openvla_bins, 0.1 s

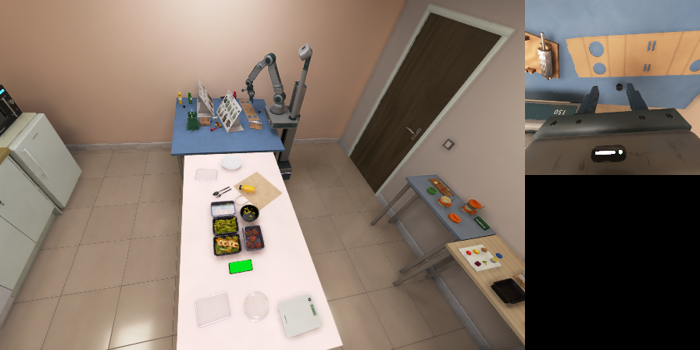R -125 -863 2543, 8 67 74, -35 -67 65, 51. Base. Camera 1430, 13 -68 -72

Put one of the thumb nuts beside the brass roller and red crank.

138 131 140 128 138 135 117 128 128 128
